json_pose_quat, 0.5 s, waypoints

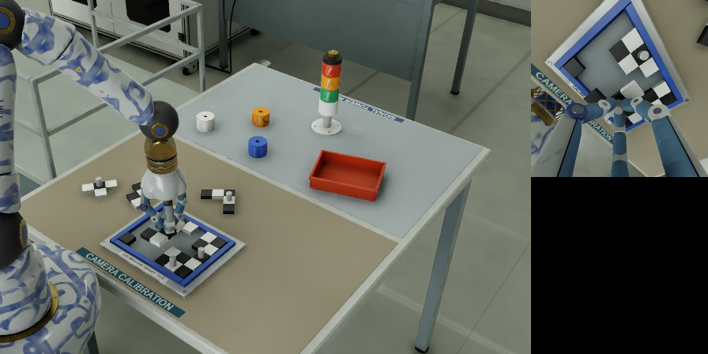R 405 4 77, 0 0 -100, 53 -85 0, 7, tips 0 -13 146, 9 5 146, -9 6 146. Base. Camera -196 -884 985, 57 57 -60, 72 -70 2
{"arm": {"position": [0.405, 0.004, 0.077], "rotation": [0.002, -0.961, -0.277, -0.001], "gripper": 0.007, "thumb": [0.000, -0.013, 0.146], "index": [0.009, 0.005, 0.146], "middle": [-0.009, 0.006, 0.146]}, "base": [0.000, 0.000, 0.000]}

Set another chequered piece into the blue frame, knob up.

{"arm": {"position": [0.398, 0.009, 0.053], "rotation": [0.003, -0.965, -0.261, 0.003], "gripper": 0.006, "thumb": [0.001, 0.004, 0.136], "index": [-0.011, -0.008, 0.132], "middle": [0.010, -0.006, 0.132]}}
